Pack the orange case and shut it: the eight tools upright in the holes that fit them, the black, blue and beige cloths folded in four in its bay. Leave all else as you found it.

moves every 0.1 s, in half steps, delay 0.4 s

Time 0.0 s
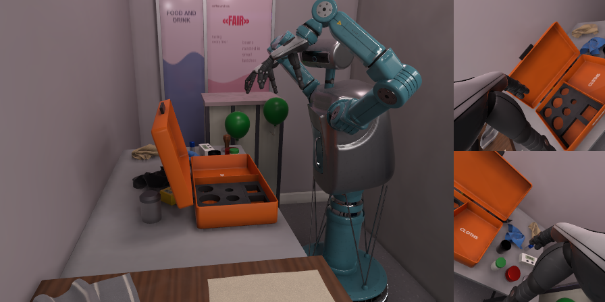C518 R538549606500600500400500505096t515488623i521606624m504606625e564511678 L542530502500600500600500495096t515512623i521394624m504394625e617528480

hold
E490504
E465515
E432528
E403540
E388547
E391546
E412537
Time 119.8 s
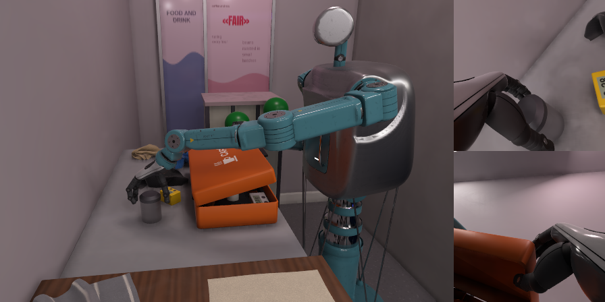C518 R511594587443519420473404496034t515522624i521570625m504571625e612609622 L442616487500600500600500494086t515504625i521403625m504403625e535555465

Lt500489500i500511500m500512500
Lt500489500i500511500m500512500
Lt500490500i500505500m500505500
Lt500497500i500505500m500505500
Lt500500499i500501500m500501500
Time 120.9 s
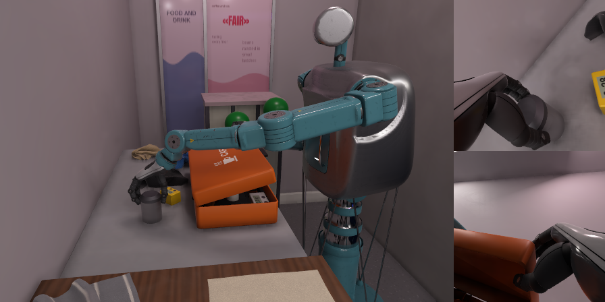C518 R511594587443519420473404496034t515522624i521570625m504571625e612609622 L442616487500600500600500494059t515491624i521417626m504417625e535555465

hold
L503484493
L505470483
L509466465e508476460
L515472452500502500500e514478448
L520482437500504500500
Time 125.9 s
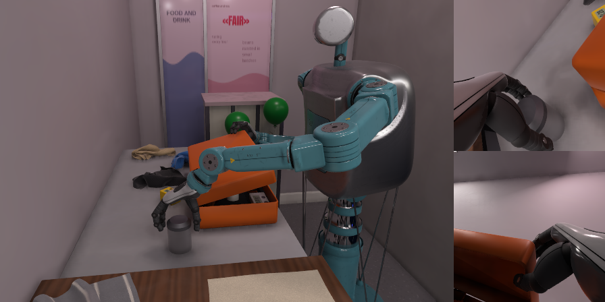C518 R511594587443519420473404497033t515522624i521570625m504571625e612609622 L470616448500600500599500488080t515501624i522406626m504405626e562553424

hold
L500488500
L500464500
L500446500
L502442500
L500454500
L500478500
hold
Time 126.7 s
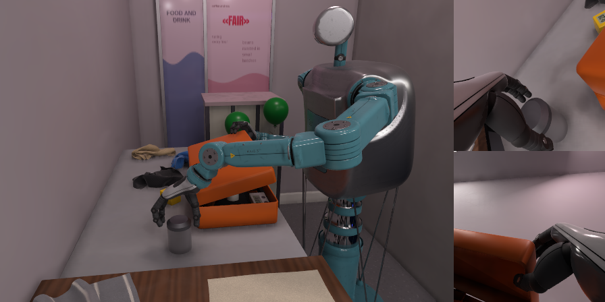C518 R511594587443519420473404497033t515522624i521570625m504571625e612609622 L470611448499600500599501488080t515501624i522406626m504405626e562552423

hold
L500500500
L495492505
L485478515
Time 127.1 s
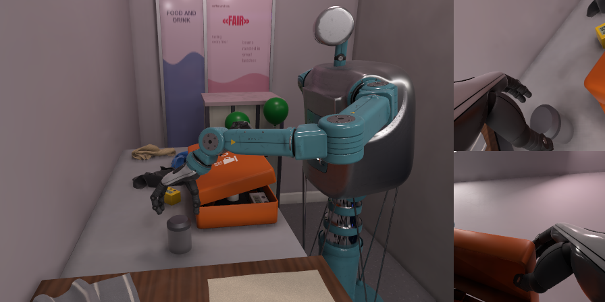C518 R511594587443519420473404497033t515522624i521570625m504571625e612609622 L470604448500600500599500488080t515501624i522406626m504405626e562548422

L475468527500502500500
Rt501510498i500495499m500495498 L467464541500504500500
L468470555500510500500
L473484571500520500500e462490534
L477496578500526500500
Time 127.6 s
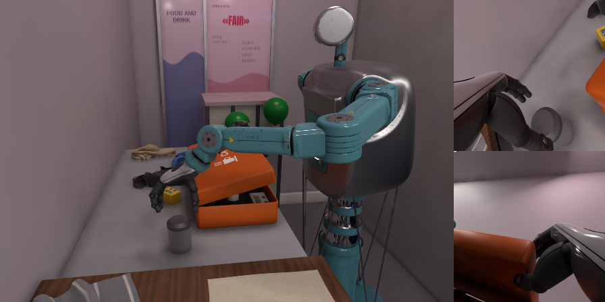C518 R511594587443519420473404497033t515522624i521570625m504571625e612609622 L468602449500600500599500488080t515501624i522406626m504405626e561548423

L480502584500528500500
L480506586500528500500
L480506586500528500500
L481506587500528500500
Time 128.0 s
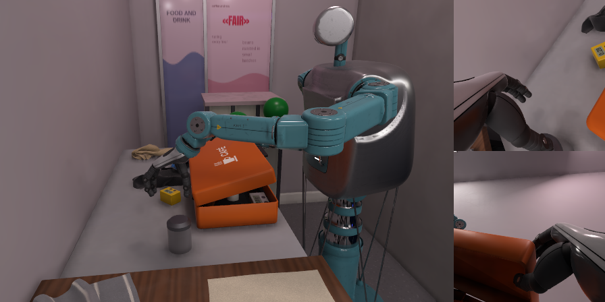C518 R511594586443519420473404497033t515522624i521570625m504571625e612609622 L462596461500600500598500480080t515501624i522406626m504405626e553545430

L483506587500528500500
L482508585500528500500
L482510585500528500500e467504570
L484516583500524502500e473504567
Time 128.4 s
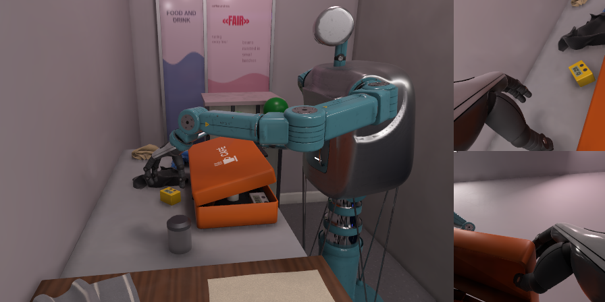C518 R511594586443519420473404497033t516522624i521570625m504571625e612609622 L458597479500600500592500460080t515501624i522406626m504405626e545547440

L489524580500516502500
L496538570
L498544562500502500500
L499548547
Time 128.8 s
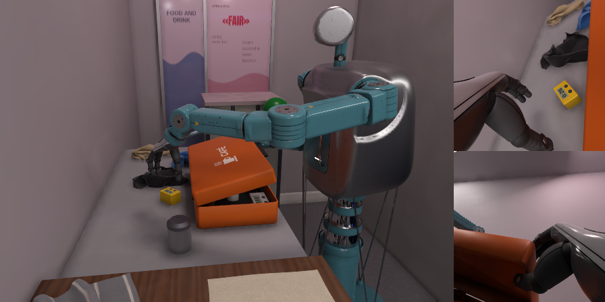C518 R511594586443519420473404497033t516522624i521570625m504571625e612609622 L454599497501600500581499442080t515501624i522406626m504405626e538549454

L500548531
L501544514
L502536508
L498524502
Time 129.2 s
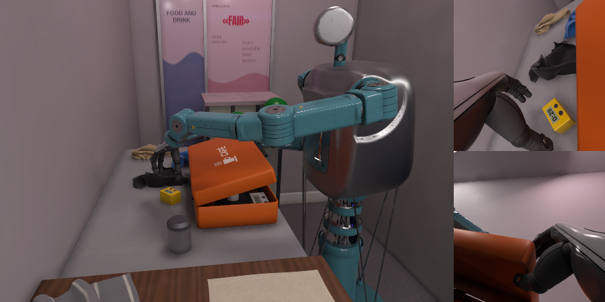C518 R511594586443519420473404497033t516522624i521570625m504571625e612609622 L452606512500600500577500436080t515501624i522406626m504405626e534552466

L500512500
hold
hold
Rt499509498
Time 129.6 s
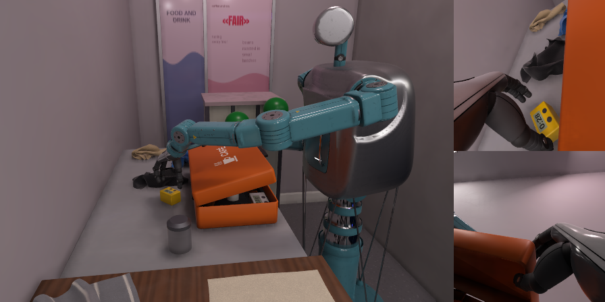C518 R511594586443519420473404497033t516522624i521570625m504571625e612609622 L452615517500600500577500436080t515501624i522406626m504405626e534557471

L500502500t500498500
L500506500t500493501i499504501m500502500
L500510502t500498500i500501500m500500499
L498510502t500493500i500504500m500502499
L498512500t500502500i500497500m501500500
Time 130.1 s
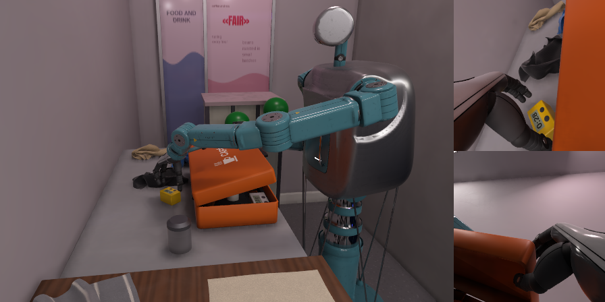C518 R511594586443519420473404497033t516522624i521570625m504571625e612609622 L452617517500600500577500436080t515501624i522406626m504405626e534558472

L500512500i500499500m500501501
L500512500t500504500
L500512500m500501500
L500512500
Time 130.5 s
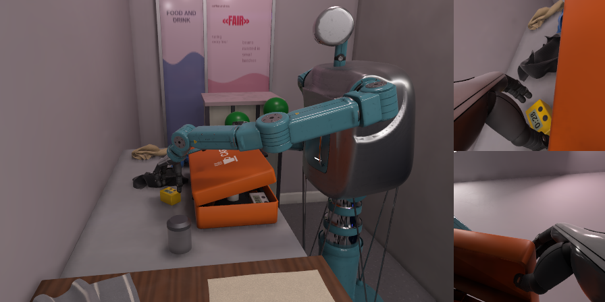C518 R511594586443519420473404497033t515522624i521570625m504570625e612609622 L452618517500600500577500436074t515496625i521408626m504406625e534559473

L500510502
L500510502
L500512500
L500510500
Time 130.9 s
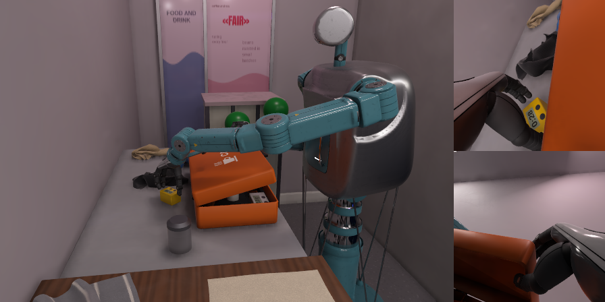C518 R511594586443519420473404497033t515522624i521570625m504570625e612609622 L452621517500600500577500436076t515498625i521407626m504407626e534560474

L500508500
hold
hold
hold
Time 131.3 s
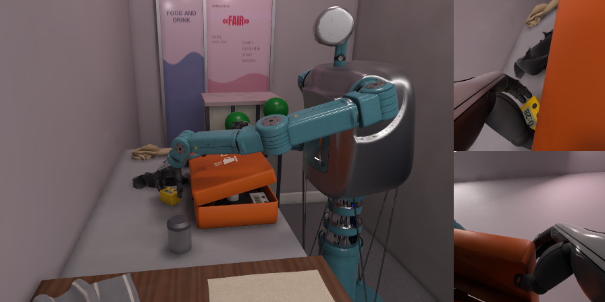C518 R511594586443519420473404497033t515522624i521570625m504570625e612609622 L452624517500600500577500436076t515499625i521407626m504408625e534561475

Lt500497500i500502500m500504500
Lt500491500i500508500m500510500
Lt500489500i500510500m500512500
Lt500490500i500510500m500510500
Lt500502500i500503500m500501500
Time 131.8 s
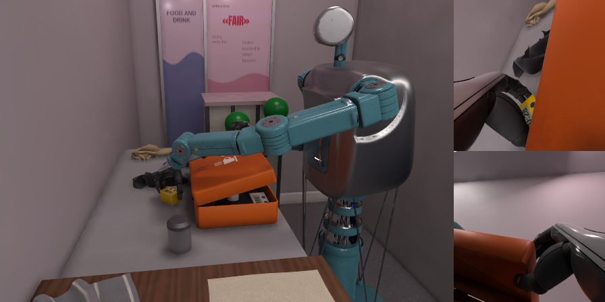C518 R511594586443519420473404497033t515522624i521570625m504570625e612609622 L452625517500600500577500436076t515499625i521408626m504408625e535562476

Lt500497500i500499500m500501500
Lt500490499i500502499m500503499
Lt500483499i500507500m500505499
Lt500486499
Lt500484498i500511499m500509498
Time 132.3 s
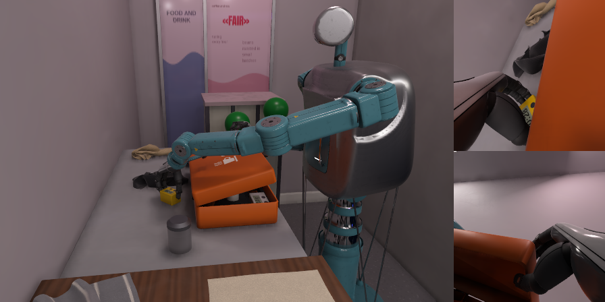C518 R511594586443519420473404497033t515522624i521570625m504570625e612609622 L452625517500600500577500436059t515492625i521417626m504417626e535562476

hold
hold
Lt501483498i499509499m500508499
L498490500
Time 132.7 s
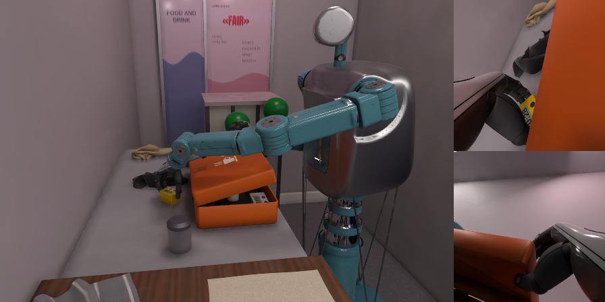C518 R511594586443519420473404497033t515522624i521570625m504570625e612609622 L452625517500600500577500436057t515489625i521417626m504417626e535562476

L498470500
L496448501
L496428499e494460479
L495418493e493452477
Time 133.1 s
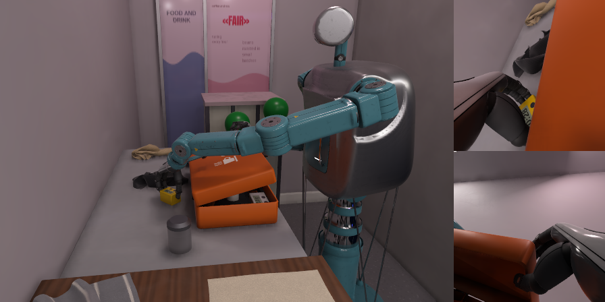C518 R511594586443519420473404497033t515522624i521570625m504570625e612609622 L452625517500600500577500436057t515490624i521418625m504418625e535562476

L498420482500502500500
L507430466500504500500
L515444444502508500500
L522458428502510500500
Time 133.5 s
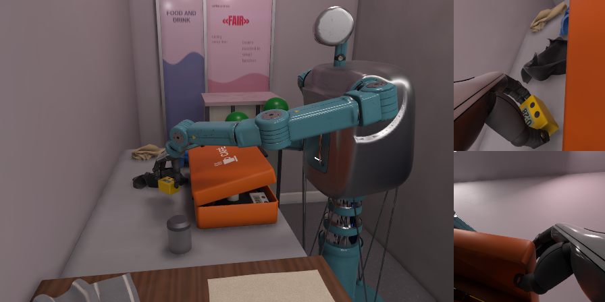C518 R511594586443519420473404497033t515522624i521570625m504570625e612609622 L451612517500600500577500436057t515490624i521418625m504418625e534556473

L527464419500512500500
L528466417500512500500
L528468415500512498500e529486439
L528468417500512498500e528484445
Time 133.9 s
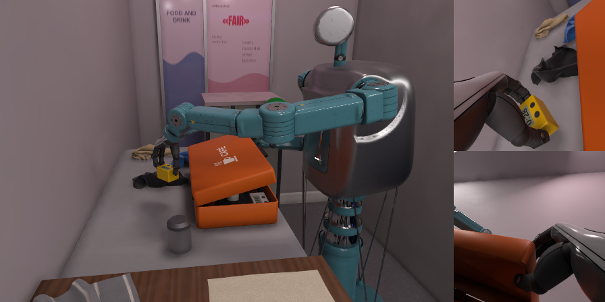C518 R511594586443519420473404497033t515522624i521570625m504570625e612609622 L453599508500600500574500433057t515490624i521418625m504418625e534549463

L528468417500510498500e529486449
L533470418500510500500e533490449
L542476424500512500500
L553484430500514498500
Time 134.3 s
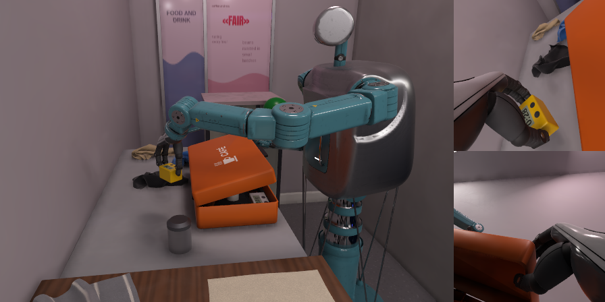C518 R511594586443519420473404497033t515522624i521570625m504570625e612609622 L459592490500600500568500426057t515490624i521418625m504418625e540547448

L565492438500516498500
L572496443500516500500
L577500446502516500500
L577500448502516498500
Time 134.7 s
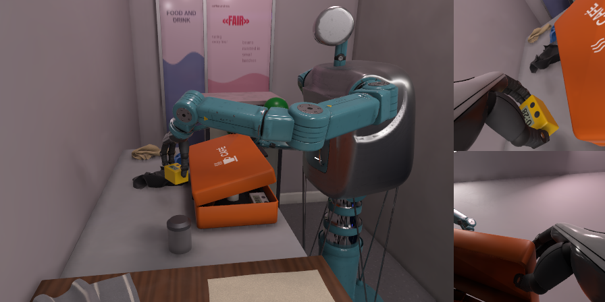C518 R511594586443519420473404497033t515522624i521570625m504570625e612608622 L467586473499600500561500421057t515490624i521418625m504418625e547545437

L574500451500516498500
L568500454500514498500e554496465
L559500460500512498500e549494472
L549500468500510498500e540492478
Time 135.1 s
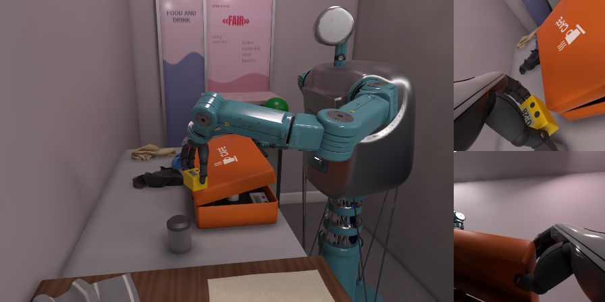C518 R511594586443519420473404497033t515522624i521570625m504570625e612609622 L483585461499600501551501414057t515490624i521418625m504418625e560547424

L538500476500508498500
L527500482500506500500
L513500491
L504500497
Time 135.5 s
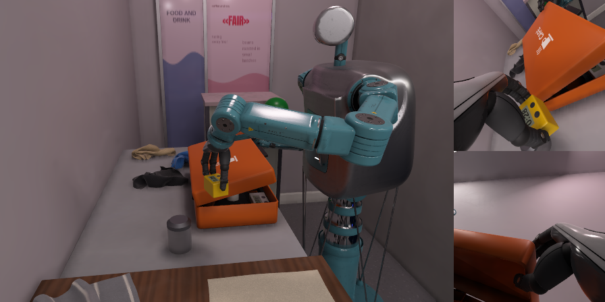C518 R511594586443519420473404497033t515522624i521570625m504570625e612608622 L496585451499600500543500410057t515490624i521418625m504418625e572546416

L500500500502500498500
hold
hold
R498492502501500496500 Lt500483499
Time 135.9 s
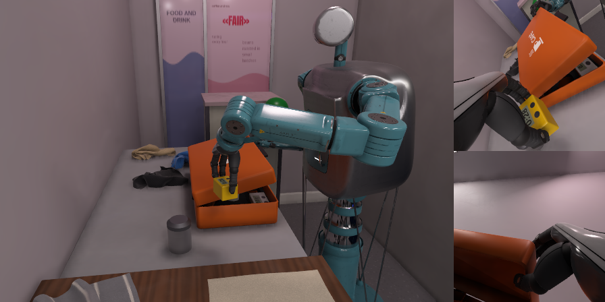C518 R511594586443519420473404497033t515522624i521570625m504570625e612609622 L501585448499600500540500408057t515490624i521418625m504418625e577546414

R495484503502500491500
R492480502504500487500
R492478502504500487500
R490478502504500487500
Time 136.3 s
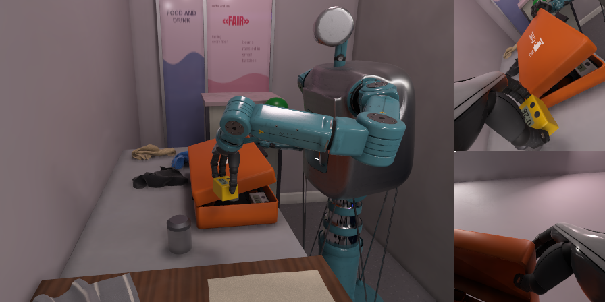C518 R511594586443519420473404497033t515522624i521570625m504570625e612609622 L501585448500600501540501408057t515490624i521418625m504418625e577546414

R488476500503500485500
R486474501503500485500
R484472501503500485500
R484472499505500483500
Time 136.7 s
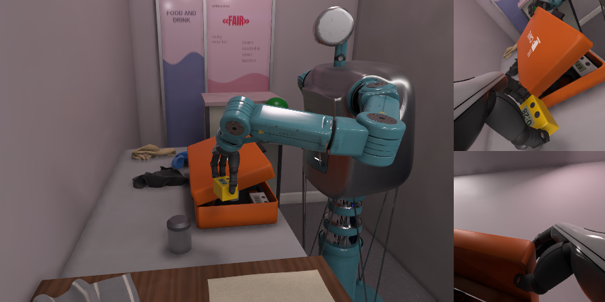C518 R509590586445524420465406496033t515522624i521570625m504570625e612607627 L501585448500600501540501408057t515490625i521418625m504418625e577546414

R482472500505500483500
R480470500503500483500
R478470500502500481500
R475470499504500479500
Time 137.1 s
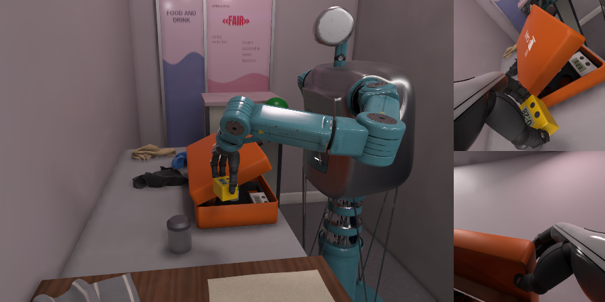C518 R506585586448531421455411494033t515522624i521570625m504570625e610604636 L501585448500600501540501408057t515490625i521418625m504418625e577546414

R473470499504500479500
R471470498504500479500
R469470498506500478500
R469470498506500478500
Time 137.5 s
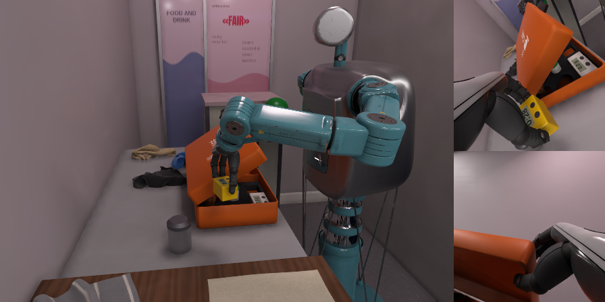C518 R502580585453539421444418493033t515522624i521570625m504570625e602595652 L501585448500600501540501408057t515490625i521418625m504418625e577546414

R467472496504498479500
R464474495504498477500
R464474495504500479500
R471482498505500483500
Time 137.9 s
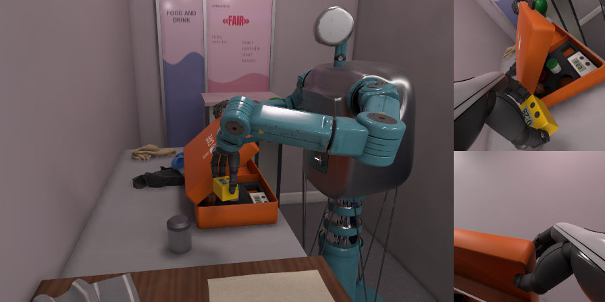C518 R496574584460548422432428490033t515522624i521570625m504570625e588574669 L501585448500600501540500408057t515490625i521418625m504418625e577546414

R480488500504500487500
R486492501502500491500
R484492501502500491500
R484492501502500491500
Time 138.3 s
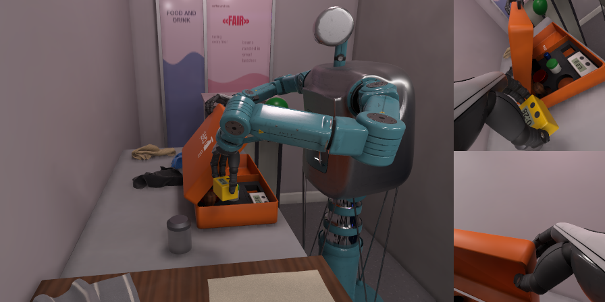C518 R489569583468555423422439489033t515522624i521570625m504570625e573552675 L501585448500600501540500408057t515490625i521418625m504418625e577546414

R482490502502500491500
R480490500502500489500 Lt499483498
R478490500504498487500
R477490498503498485500
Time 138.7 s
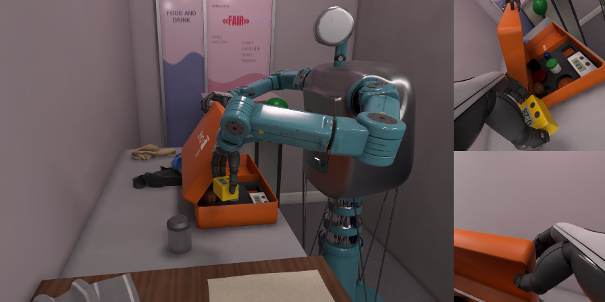C518 R486567583472559424417445489033t515522624i521570625m504570625e568546675 L501585448500600501540500408057t515490625i521418625m504418625e577546414

R469488498503500483500
R463488497504500481500
R458488496506498478500
R456488495505498476500e453494479
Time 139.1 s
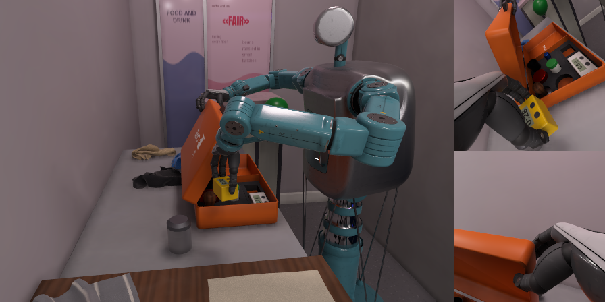C518 R481565582477562425413453488033t516522624i521570625m504570625e564545674 L501585448500600501540501408057t514490625i521418625m504418625e577546414

R456490495504498477500
R458492496504498479500
R458494496504500479500
R458496496504500479500
